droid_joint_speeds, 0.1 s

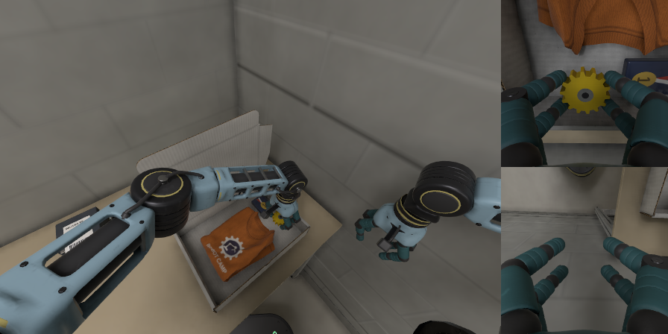R joints 50 99 -63 143 84 -78 8, 292 -320 201, 0 0 -100, 80 60 0, 40, tips 18 -29 131, 19 28 131, -19 28 131, -19 -28 131. L joints 73 -15 -106 52 -97 70 106, 435 -126 60, 0 0 -100, 82 57 0, 39, tips 19 29 130, 19 -27 131, -19 -27 131, -19 29 131. Torso joints 780. Base. Head -3 49. Camera 131 -7 677, 66 -3 -75, -5 -100 0

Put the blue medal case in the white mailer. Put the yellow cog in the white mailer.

[0.00, 0.00, 0.00, 0.00, 0.00, 0.00, 0.00, 0.64, 0.000, 0.000, 0.000, 0.000, 0.000, 0.000, 0.000, 0.000, 0.000, 0.000, 0.000, 0.000, -0.15, -0.09, -0.06, -0.25, -0.03, -0.10, -0.12, 0.78, 0.000, 0.000, 0.000, 0.000, 0.000, 0.000, 0.000, 0.000, 0.000, 0.000, 0.000, 0.000, 0.000, 0.000, 0.000, 0.00, 0.00, 0.00]
